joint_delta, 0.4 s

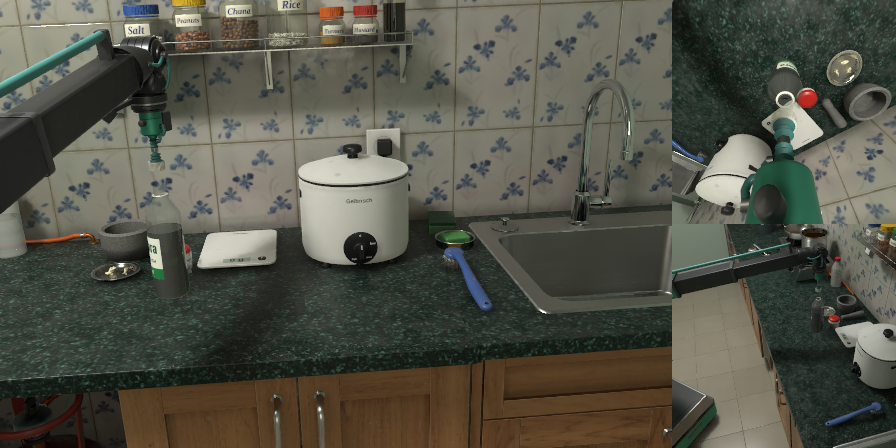R joints -33 100 266 286 0 -100 -165, 898 559 269, 0 0 -100, -31 95 0, 0. Torso joints 599. Camera 220 -485 540, 71 63 -32, 65 -76 -4

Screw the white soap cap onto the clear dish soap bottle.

R499482498498500518501500
